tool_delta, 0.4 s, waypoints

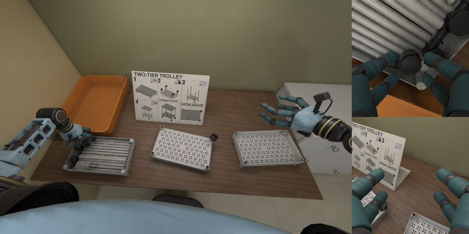R 343 384 304, -41 41 81, 89 0 45, 69, tips 19 -43 131, 19 43 131, -19 43 131, -19 -43 131. L -478 664 300, 0 100 -1, -89 0 -45, 35, tips 18 25 131, 19 -26 131, -19 -25 131, -19 25 131. Base. Head 8 56. Camera 748, 0 83 56, 100 0 0

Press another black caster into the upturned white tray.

R500500500500500500501t500500500i500500500m500500500r500500500 L500500513500500500500t500500500i500500499m500500499r500500499
